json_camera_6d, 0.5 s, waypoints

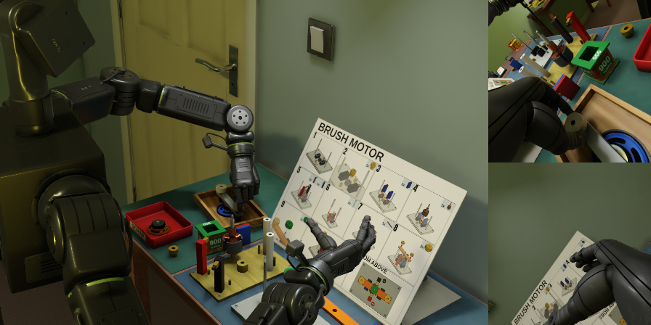R 165 105 1196, -2 -59 81, 100 -1 1, 81, tips 13 -10 103, 18 89 104, 3 90 105, -11 90 102, -24 88 86. L -12 102 1637, 0 89 45, -16 -45 88, 12, tips 15 -22 104, 14 -55 105, 6 -38 53, -9 -36 47, -18 -35 43. Base. Camera 884, 0 -89 -45
{"right": {"position": [0.165, 0.105, 1.196], "rotation": [-0.004, -0.806, -0.592, 1.000, -0.013, 0.011], "gripper": 0.081, "thumb": [0.013, -0.010, 0.103], "index": [0.018, 0.089, 0.104], "middle": [0.003, 0.090, 0.105], "ring": [-0.011, 0.090, 0.102], "little": [-0.024, 0.088, 0.086]}, "left": {"position": [-0.012, 0.102, 1.637], "rotation": [-0.988, 0.071, -0.139, -0.156, -0.449, 0.880], "gripper": 0.012, "thumb": [0.015, -0.022, 0.104], "index": [0.014, -0.055, 0.105], "middle": [0.006, -0.038, 0.053], "ring": [-0.009, -0.036, 0.047], "little": [-0.018, -0.035, 0.043]}, "base": [0.000, 0.000, 0.000]}

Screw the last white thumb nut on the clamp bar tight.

{"right": {"position": [0.166, 0.105, 1.197], "rotation": [-0.004, -0.807, -0.590, 1.000, -0.012, 0.011], "gripper": 0.081, "thumb": [0.013, -0.010, 0.103], "index": [0.018, 0.089, 0.104], "middle": [0.003, 0.090, 0.105], "ring": [-0.011, 0.090, 0.102], "little": [-0.024, 0.088, 0.086]}, "left": {"position": [-0.013, 0.101, 1.637], "rotation": [-0.835, 0.247, -0.491, -0.550, -0.382, 0.742], "gripper": 0.021, "thumb": [0.014, -0.015, 0.104], "index": [0.014, -0.062, 0.105], "middle": [0.006, -0.038, 0.055], "ring": [-0.009, -0.035, 0.047], "little": [-0.018, -0.034, 0.045]}, "base": [0.000, 0.000, 0.000]}
